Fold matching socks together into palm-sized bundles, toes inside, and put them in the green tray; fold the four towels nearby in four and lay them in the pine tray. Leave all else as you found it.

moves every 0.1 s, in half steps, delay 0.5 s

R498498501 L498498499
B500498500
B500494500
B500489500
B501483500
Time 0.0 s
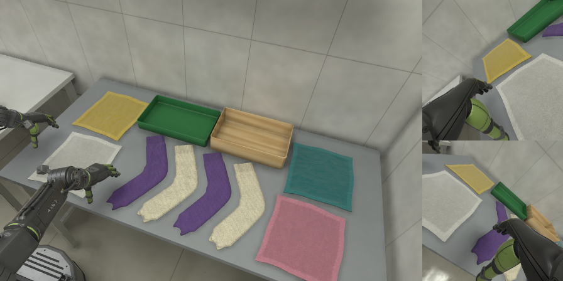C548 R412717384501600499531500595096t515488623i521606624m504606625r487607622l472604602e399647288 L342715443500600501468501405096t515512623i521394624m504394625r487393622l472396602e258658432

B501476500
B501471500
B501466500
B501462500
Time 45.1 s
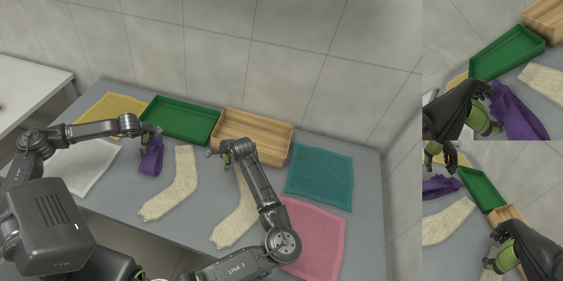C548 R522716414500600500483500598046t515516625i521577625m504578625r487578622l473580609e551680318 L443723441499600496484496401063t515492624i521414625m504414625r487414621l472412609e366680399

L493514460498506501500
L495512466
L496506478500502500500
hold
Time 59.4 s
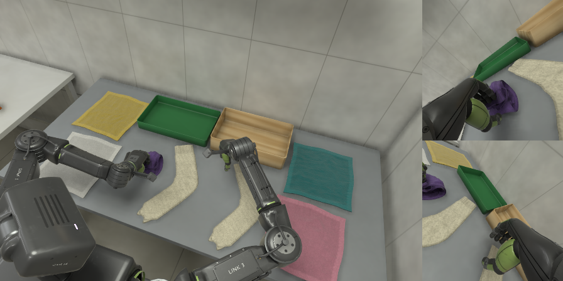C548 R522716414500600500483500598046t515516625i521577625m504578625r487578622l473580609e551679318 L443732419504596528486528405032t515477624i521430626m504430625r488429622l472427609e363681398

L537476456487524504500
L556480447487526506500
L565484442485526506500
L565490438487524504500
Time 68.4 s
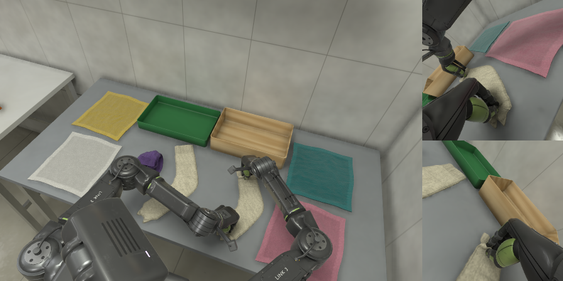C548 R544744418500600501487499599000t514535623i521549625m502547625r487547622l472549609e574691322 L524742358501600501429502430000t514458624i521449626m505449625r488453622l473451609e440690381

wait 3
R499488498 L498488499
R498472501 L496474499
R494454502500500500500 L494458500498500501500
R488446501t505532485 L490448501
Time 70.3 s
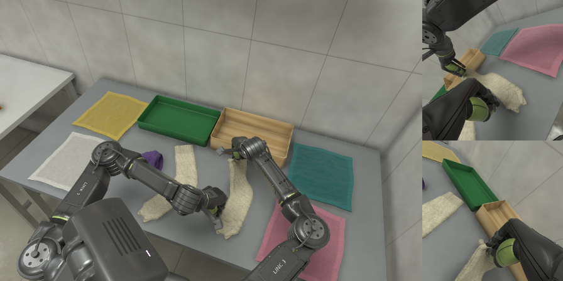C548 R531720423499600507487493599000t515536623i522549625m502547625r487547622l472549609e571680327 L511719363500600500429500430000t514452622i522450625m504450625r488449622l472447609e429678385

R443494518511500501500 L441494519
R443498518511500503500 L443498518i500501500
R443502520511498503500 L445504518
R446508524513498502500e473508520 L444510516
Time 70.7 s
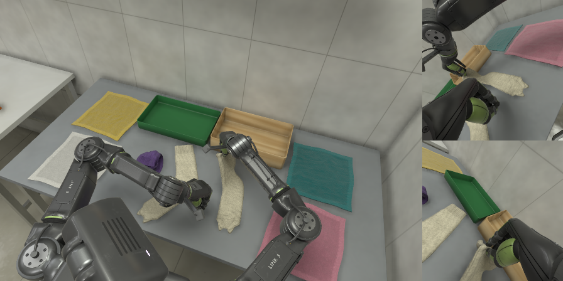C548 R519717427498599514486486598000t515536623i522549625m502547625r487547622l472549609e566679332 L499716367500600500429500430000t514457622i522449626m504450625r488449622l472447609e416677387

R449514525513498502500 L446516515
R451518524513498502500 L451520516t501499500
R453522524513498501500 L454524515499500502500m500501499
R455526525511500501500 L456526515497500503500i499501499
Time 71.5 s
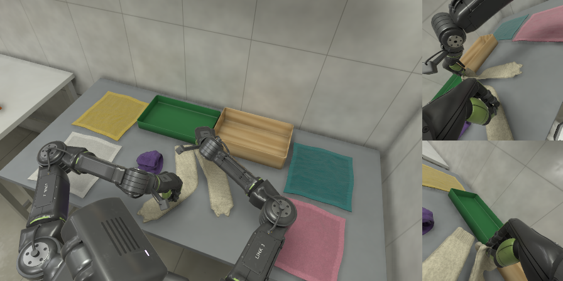C548 R496720439495595531484469594000t515536623i522549625m502547625r487547622l472549609e554684342 L475719376500600500429500430000t514458622i522449626m504449625r488449622l472447609e387681386

R472542512502500501500e468520511 L474536512497500503500
R483542507498500501500 L476538509499500502500
R491532498489500497500 L480532504502500499500
R495522491480500497500 L485526498505500496500
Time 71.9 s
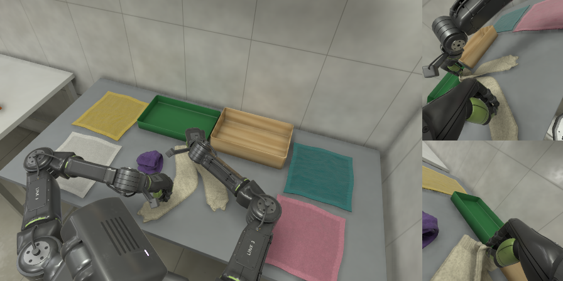C548 R486727444494593536484463592000t515536623i522549625m502547625r487547622l472549609e546690346 L466726379498600497429496430000t514457622i522449625m504450625r488449622l472447609e376685382

R498512486478500496500 L489518497507500494500
R499512482480500495500 L491516496505500495500
R497508482485500498500 L495512497503500497500t501498500
R498504486489500499500 L497508497503500497500i499502499
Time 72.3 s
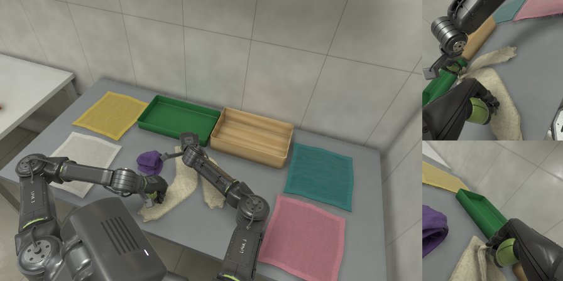C548 R480737447494593536484464592000t515536623i522549625m502547625r487547622l472549609e539695349 L460734382495600495429493430000t514458622i522449626m504450625r488449622l472447609e370689379

R502500491494500500500 L499504496
hold
hold
hold
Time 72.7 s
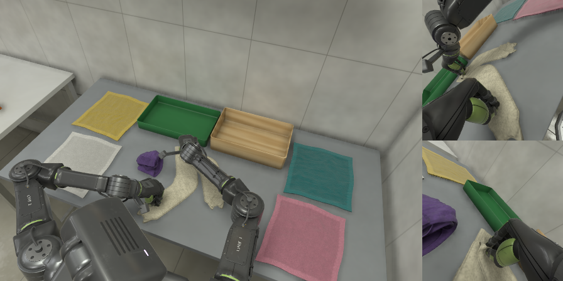C548 R479741444497598521483479596000t515536623i522549625m502547625r487547622l472549609e535693350 L458739382499600498429498430000t514458622i522449626m504450625r488449622l472447609e365692376

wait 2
R505500496 L504496499
Lt501499500
hold
L501498498
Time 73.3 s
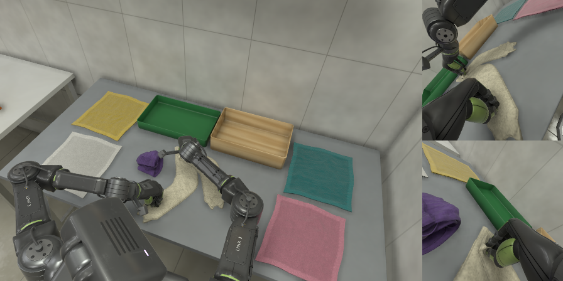C548 R479741442497598517483482597000t515536623i522549625m502547625r487547622l472549609e534692350 L457740382500600500429500430000t514457623i522449626m503450625r488449622l472447609e363693375

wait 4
R499498504502500499500
R498496509504500501500
R497494511506500500500 L501498498
R497494511507500502500
R496494509507500502500
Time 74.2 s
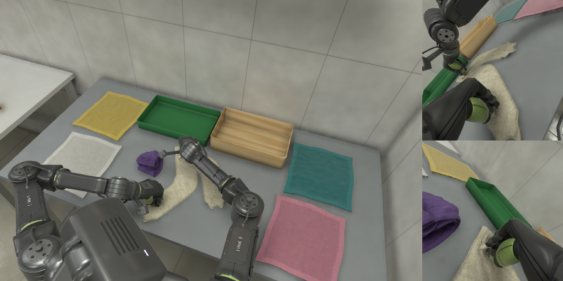C548 R480741442497598517483482597000t515536623i522549625m502547625r487547622l472549609e535693350 L458740382500600500429500430000t514457623i522449626m503450625r488449622l472447609e364693375

R498494507506500500500
R499494504
R500496500
hold
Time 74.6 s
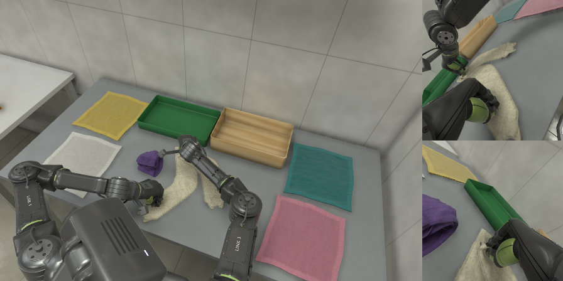C548 R479741445497598520483479596000t515536623i522549625m502547625r487547622l472549609e533693351 L458740382500600500429500430000t514457623i522449626m503450625r488449622l472447609e364693375

R501498498 Li500502500
hold
Rt504531486i497480490
R501496498t503521491i498490495m502497497r500506500l499506501
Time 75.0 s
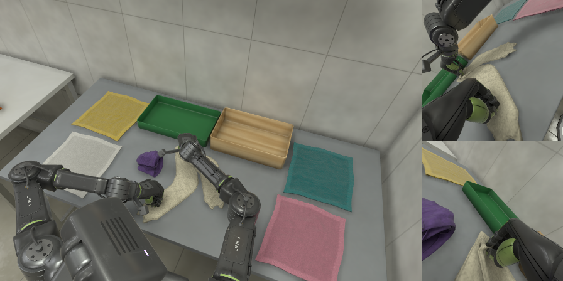C548 R479740447496597523483476596000t515536623i522549625m502547625r487547622l472549609e532693351 L458740382500600500429500430000t514457623i522449626m503450625r488449622l472447609e364693375

R501494498t501502499i499508501m501511500r500512501l498513501
R501492498t501488501i500518500m500521501r499521500l499519500
R501492498t501485502i500519500m501516500r500515500l501518499
R501492498t500484502i500515499m501514500r501508499l503508499
R501492498t500494500m501506499r501506499l501506500
R501492498i500502500r500504500
R499492498
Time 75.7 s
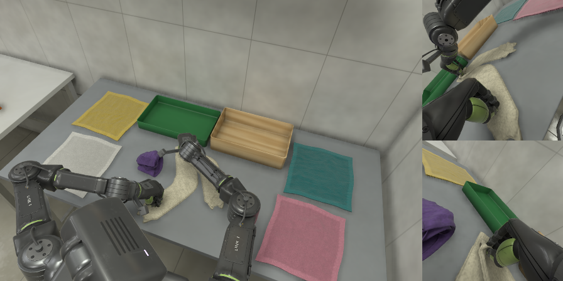C548 R479740447496597523483476596000t515538623i521551626m503550625r487552622l471554610e532693351 L458740382500600500429500430000t514457623i522449626m503450625r488449622l472447609e364693375

Ri500499500
Ri500499500
R501498498
hold
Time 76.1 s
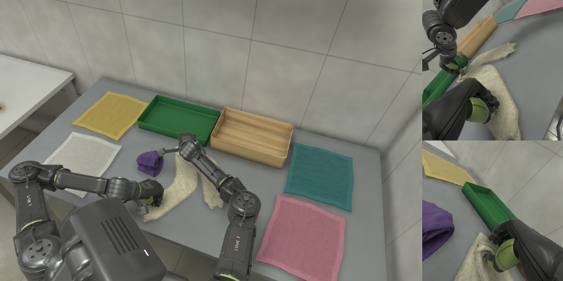C548 R479739447496597523483476596032t515523625i521570625m504569625r488567622l473570609e532693351 L458740382500600500429500430000t514457623i522449626m503450625r488449622l472447609e364693375

R501494498t500493500i500507500m500506500r500507500l500507500 L501496498
R503480495498502501500t500487500i500513500m500513500r500512500l501511500 L498482499
R504462493494502500500r500512500 L494466500
R509448489491504498500l500507499 L490454503
R513442482489504499500 L489448505i499503499
R526452468487506498500e524462495 L485442513
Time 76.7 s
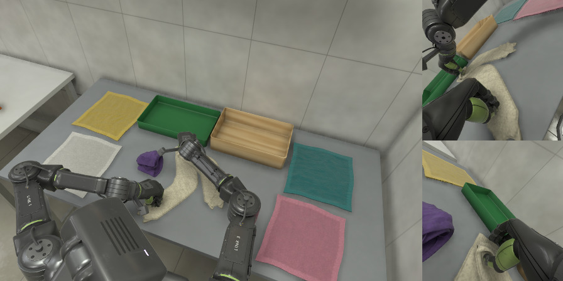C548 R478738447496597523483476596032t515523624i521570625m504570625r487570622l472573610e532692351 L458740382500600500429500430000t514457623i522449626m503450625r488449622l472447609e364693375

R541468453485508498500l500501500 L481440520
R552484442487508499500 L480448526
R557494436489506499500 L482460532
R558494434491504498500e567488466 L488468539
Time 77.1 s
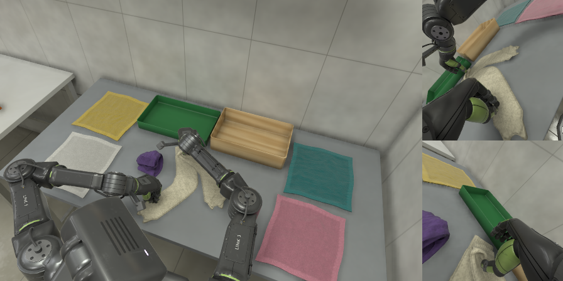C548 R480730445497598519485481597057t515511624i521582625m504583625r487583622l473584609e532688351 L456732382500600500429500430000t514457623i522449626m503450625r488449622l472447609e362690375

R556496434492506500500 L491474542
R556498432492506500500 L496478545
R554494433492506500500 L502480549
R547498432492506500500 L511490559i500502499
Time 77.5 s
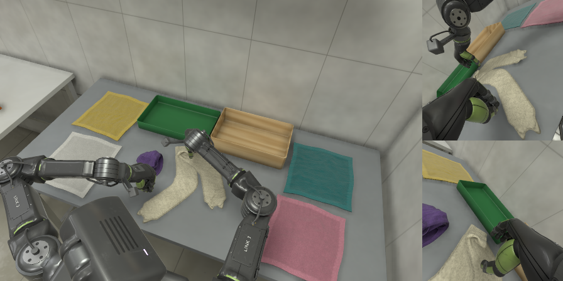C548 R489725434499600510491490599058t515510624i521583625m504583625r487583622l472586609e541682348 L452721387500600500429500430000t514457623i522449626m503450625r488449622l472447609e359684372

R538500435494506500500 L520496571
R528504446496506499500 L526500578e539500526
R522506454498506499500 L531502579e543494527
R516510462498506501500 L530504577e545500527
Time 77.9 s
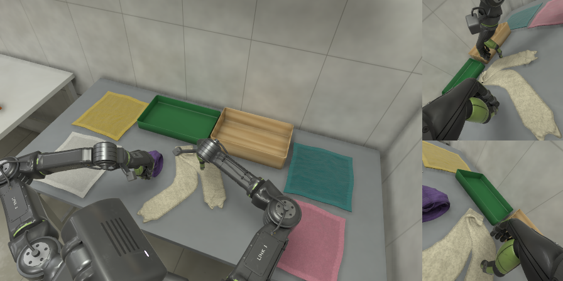C548 R501724420500600504495496600058t515510624i521583625m504583625r487583622l472586609e556681340 L450716397500600499429500430000t514457623i522449626m503450625r488449622l472447609e358683371

R513510465498506501500 L532504576
R510512470 L532506574
R509512473500504500500 L533506572
R506514477500504500500 L531508566
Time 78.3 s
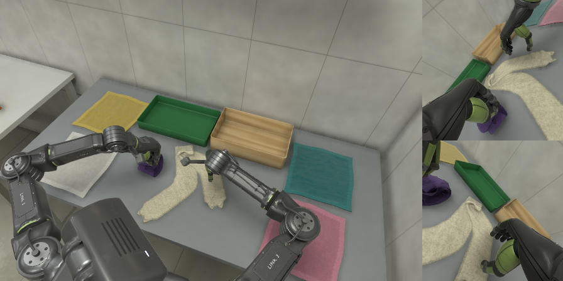C548 R509724408500600501500499600058t515510624i521583625m504583625r487583622l472586609e566681332 L455715413500600499429499430000t514457623i522449626m503450625r488449622l472447609e364683376

R505514482500504500500 L531512558
R502516487 L532520545
R501516489 L531526535
R500516492 L529528527
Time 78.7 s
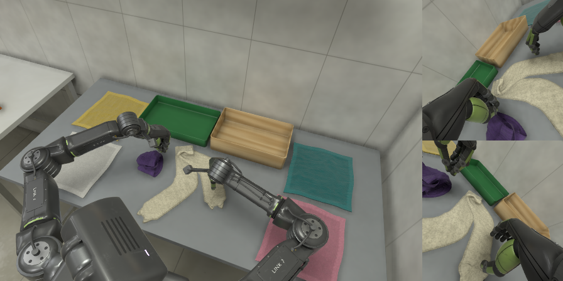C548 R511727401500600500503500600058t515510624i521583625m504583625r487583622l472586609e571681327 L462716431500600499429499430000t514457623i522449626m503450625r488449622l472447609e375683382

R500516494 L526526520
R500514494 L523522514
R499510496 L518518512
L510510506
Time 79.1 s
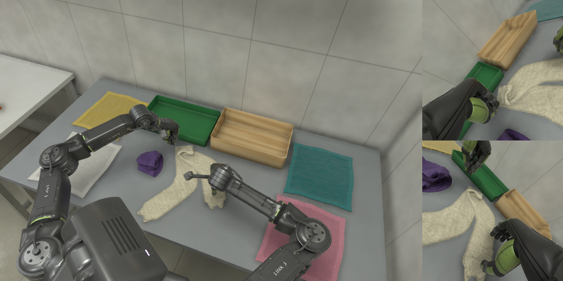C548 R512731397500600500506500600058t515510624i521583625m504583625r487583622l472586609e573683325 L469720443500600499429499430000t514457623i522449626m503450625r488449622l472447609e387685386

L502502501
L498498499502500499500
hold
hold
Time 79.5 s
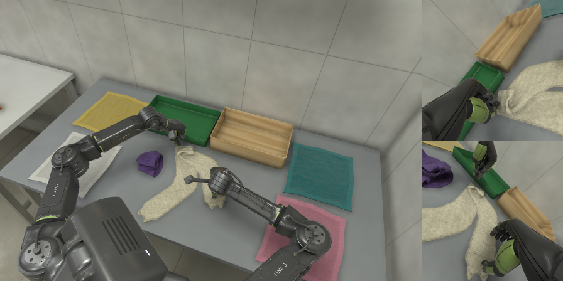C548 R512735396500600500506500600058t515510624i521583625m504583625r487583622l472586609e573685324 L474726447500600499429499430000t514457623i522449626m503450625r488449622l472447609e394687387

hold
hold
hold
R498498499
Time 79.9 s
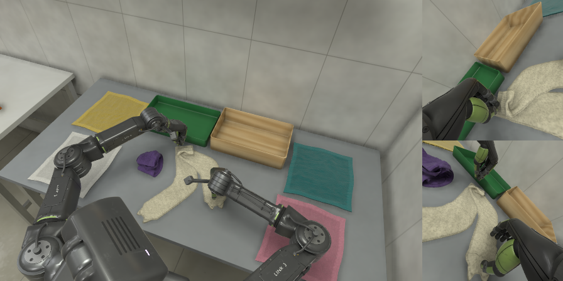C548 R512735396500600500506500600058t515510624i521583625m504583625r487583622l472586609e573686324 L475727448500600500429500430000t514457623i522449626m503450625r488449622l472447609e396688387

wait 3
R501500498 L506504498504490499500
R501506498 L515514500505482496500
R501512498e500498500 L518524499507478494500
R499516498e500500500 L518528499509476493500
R499518498 L516532499507478496500
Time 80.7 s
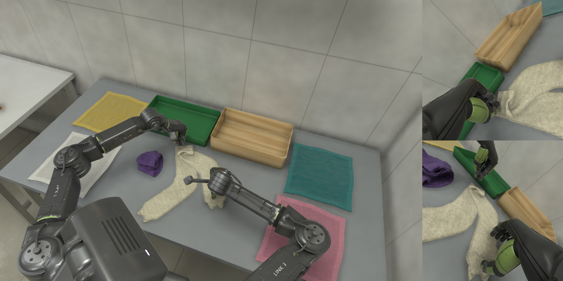C548 R512735396500600500506500600058t515510624i521583625m504583625r487583622l472586609e573686325 L475727448500600500429500430000t514457623i522449626m503450625r488449622l472447609e396688387

R499518498 L513530501505482496500
R499518498 L508528500505490496500
R499518498 L504526501504494499500t501494498i499506498m501502499r500504500l500504500
R499516498 L502522499502496499500t504481492i498513494m501505497
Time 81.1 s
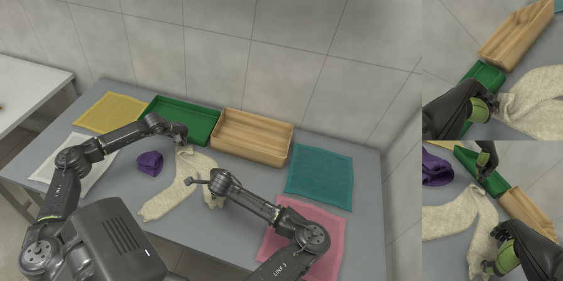C548 R512737396500600500505500600058t515510624i521583625m504583625r487583622l472586609e573686324 L478730449503600503437504422000t514457623i522449626m503450625r488449622l472447609e396690387

R499512498 L502514499t505471485i497519491m501509495
R499506498 L499508498i497519491
Rm500500501
hold
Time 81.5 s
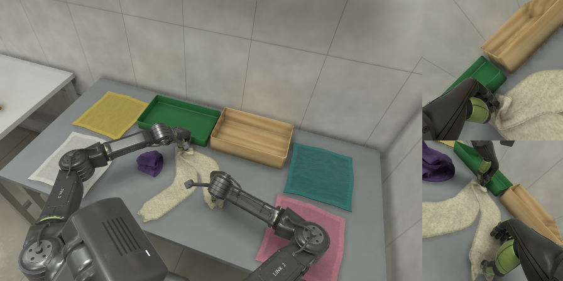C548 R512741396500600500506500600058t515510624i521583625m504583625r487583622l472586609e573688324 L481737449505600508448510415000t514457623i522449626m503450625r488449622l472447609e398693387

Rt500501501
hold
Rt500506500i500495500m500495500r500495500l500495500
Rt500505500
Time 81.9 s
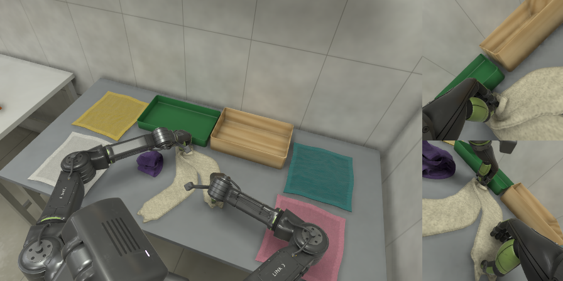C548 R512743396500600501506499600058t515510624i521583625m504583625r487583622l472586609e573689324 L481741449505599509450511414000t513452622i522450625m503450625r488453622l472451609e399695387

Ri500495500m500495500r500495500l500495500
Rt500504500i500495500m500495500r500495500l500495500
Rt500504500i500495500m500495500r500494500l500495500
Rt500504500i500495500l500495500
Rt500505500i500495500m500496500r500494500l500495500
Rt500505500i500495500m500496500r500494500l500495500
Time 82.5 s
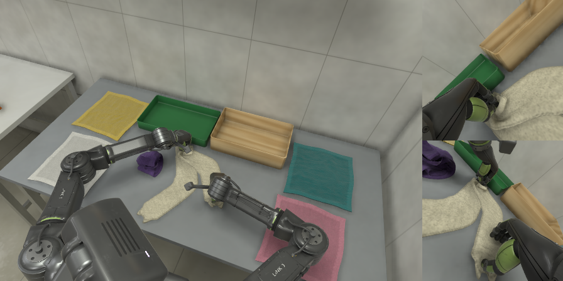C548 R512743396500600501506499600051t515513625i521579625m504579625r487579622l472581609e573689324 L481741450506599509450511414000t513452621i522451625m503450625r488453622l472451609e399695387

Rt500505500i500495500m500496501r500494500l500495500
Rt500505500i500495500m500496501r500494500l500495500
Rt500506500i500495500m500496500r500494500l500495500
Rt500506500i500495500m500495500r500494500l500495500
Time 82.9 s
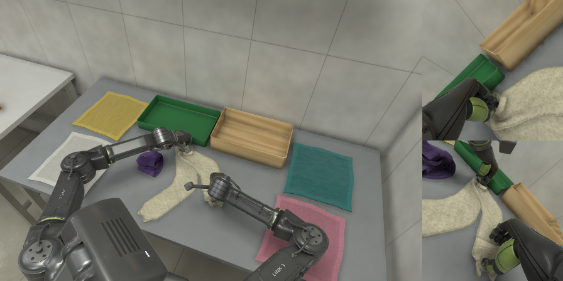C548 R512743396500600500506500600044t515515625i521574625m504574625r487573622l472575609e573689324 L481741449506599509450511414000t513452621i522451625m503450625r488453622l472451609e399695387

Rt500506500i500495500m500495500r500494500l500495500
Rt500506500i500495500m500495500r500494500l500495500
Rt500507500i500494500m500495500r500494500l500495500
Rt500507500i500494500m500495500r500494499l500495500
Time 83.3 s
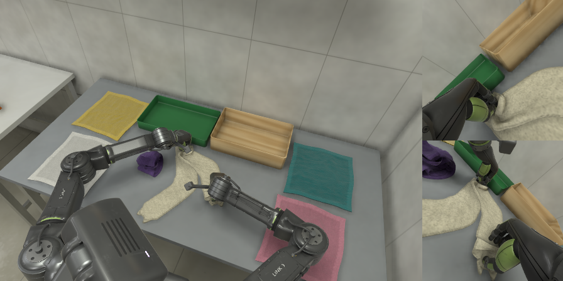C548 R512743396500600500506500600035t515519625i521569625m504569625r487566622l472569609e573689324 L481741449506599509450511414000t513452621i522451625m503450625r488453622l472451609e399695387

Rt500507499i500494499m500495500r500494499l501495500
Rt500507499i500494499m500495500r500494500l501495500
Rt500507500i500495500m500495500r500495500l500495500
Rm500496500r500495500l500495500
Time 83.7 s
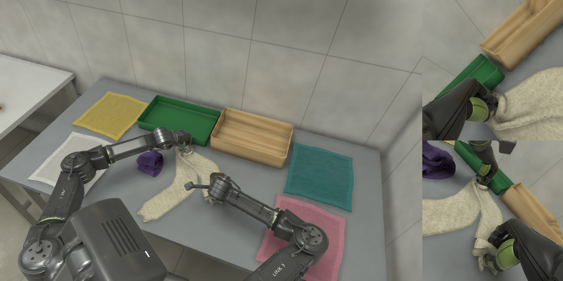C548 R512743396500600500506500600024t515524625i521563626m504563625r487558622l472563609e573689324 L481741449506599509450511414000t513452621i522451625m503450625r488453622l472451609e399695387

Rt500505500i500496500m500496500l500495500
Rt500507499i500494499m500495500l500495500
Rt500508499m500495500l500496500
Rt500503499i500494499m500495500
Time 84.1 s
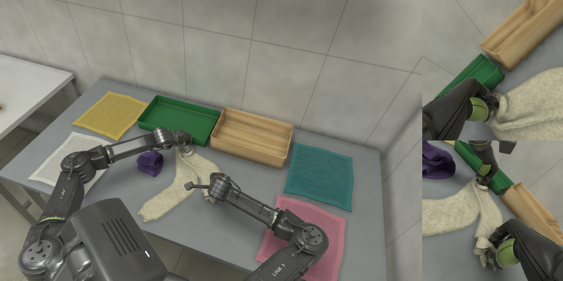C548 R512743396500600500506500600010t515531624i521556625m504557625r487551622l473557609e573689324 L481741450506599509450511414000t513452621i522451625m503450625r488453622l472451609e399695387

Ri500496499m500494499
Rt501517495i499492497m501496498
Rt503530489i498487494m501494496
Rt505541481i498483491m501491494
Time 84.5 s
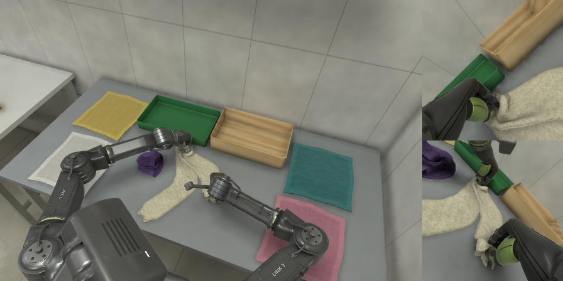C548 R512743396500600500506500600004t515534625i521553626m504553626r487547622l472551609e573689324 L481741449506599509450511414000t513452621i522451625m503450625r488453622l472451609e399695387

hold
Ri499482491
hold
hold
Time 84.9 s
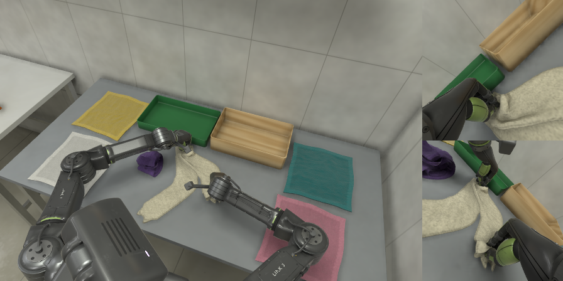C548 R512743397500600501506499600002t515533625i521549625m504550626r487547622l472549609e573689324 L481741450506599509450511414000t513452621i522451625m503450625r488453622l472451609e399695387

hold
Rm502489495
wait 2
R499492496
R498476494499502498500
R494458493500504500500
R490448493500504500500t505537482
R485444492500504500500
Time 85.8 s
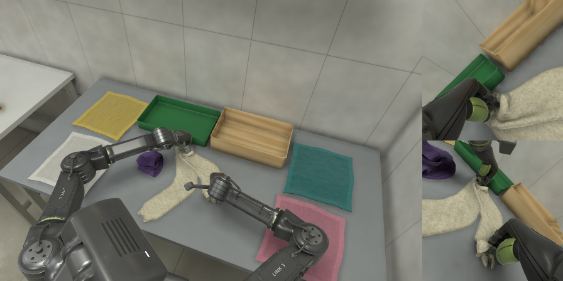C548 R512743396500600500505500600001t515536625i521552626m503551626r487547622l472549609e573689324 L481741449506599509450511414000t513452621i522451625m503450625r488453622l472451609e399695387

R482446488500504500500
R478448488500506500500
R475450484500508500500e480464518
R471452485499510498500
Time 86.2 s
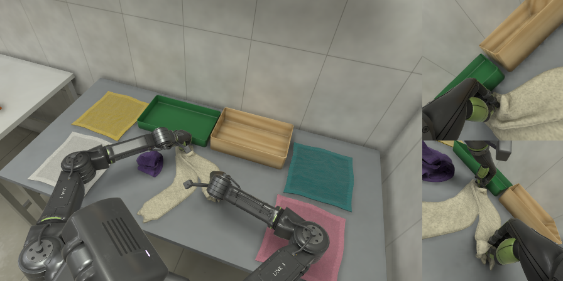C548 R512739396500600500507500600001t515536625i521552626m503552626r487547622l472549609e573687325 L481741450505599509450510414000t513452621i522451625m503450625r488453622l472451609e398695387

R468454484498508499500
R464458483498508501500
R462464482500510500500
R455474482500510500500
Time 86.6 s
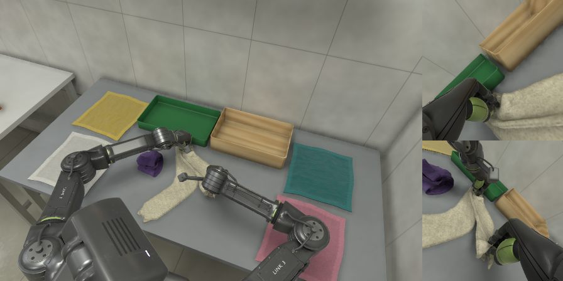C548 R508727394500600500511500599001t515536625i521552626m503552626r487547622l472549609e571682327 L481741450505599509450511414000t513452621i522451625m503450625r488453622l472451609e398695387

R449484481500512500500
R445494482500514500500
R446502486500514500500
R447506488500514500500
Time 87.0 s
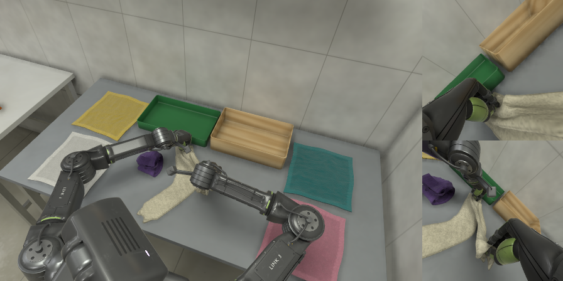C548 R501718391500600500518500598001t514536625i521552626m503552626r487547622l472549609e566675331 L481741450506599509450511414000t513452621i522451625m503450625r488453622l472451609e398695387

R447508490500514500500e443494533
R447510490500514500500e441480527
R447514490500514500500e442476523
R449518490500514500500e438486522
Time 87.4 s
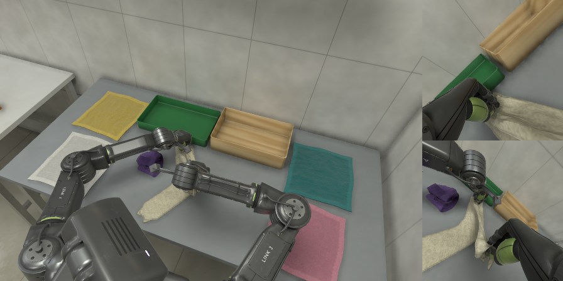C548 R490714387500600500527500596001t514536625i521552626m503552626r487547622l472549609e557671338 L481741450506599509450511414000t513452621i522451625m503450625r488453622l472451609e398695387

R451524489500512500500e441498521
R456530492500510500500e447500517
R462536492500510500500
R467540493500510500500
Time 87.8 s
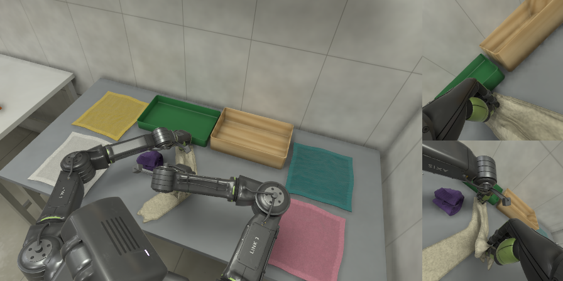C548 R479716385500600500537500593001t514536625i521552626m503552626r487547622l472549609e545669345 L481741450506599509450511414000t513452621i522451625m503450625r488453622l472451609e398695387

R471544494500510500500
R476544496500508500500
R483544499500506500500
R489540499501506502500e483538507
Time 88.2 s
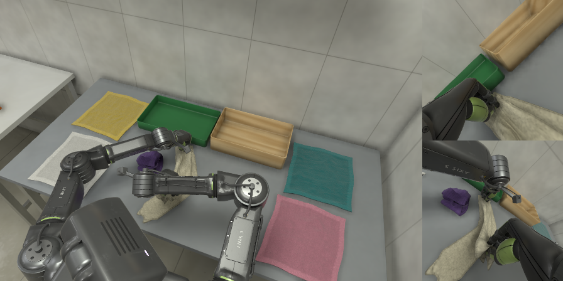C548 R468722383500600500545500589001t514536625i521552626m503552626r487547622l472549609e532667349 L481741450506599509450511414000t513452621i522451625m503450625r488453622l472451609e399695387

R494534500e489542505
R496526499500502500500e495538504
R498520499500502500500e494520502
R499510498e498510501
